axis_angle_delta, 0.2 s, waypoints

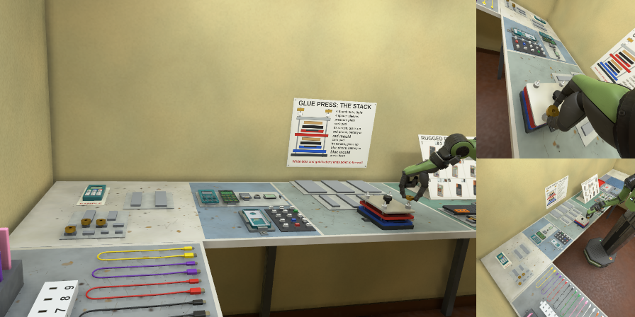R 333 -238 110, 2 0 -100, 97 -22 2, 12, tips 16 27 124, 15 64 125, 6 44 64, -10 42 57. Base. Camera 566 1071 478, 28 -93 -23, -95 -31 7

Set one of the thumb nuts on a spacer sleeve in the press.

position: 0.0 0.0 -0.4; rotation: -0.67 -0.50 -0.54 0.1; gripper: 0.0; thumb: 0.1 0.8 -0.2; index: 0.1 -0.7 -0.2; middle: 0.0 0.0 0.0; ring: 0.0 -0.1 0.1
base: 0.0 0.0 0.0
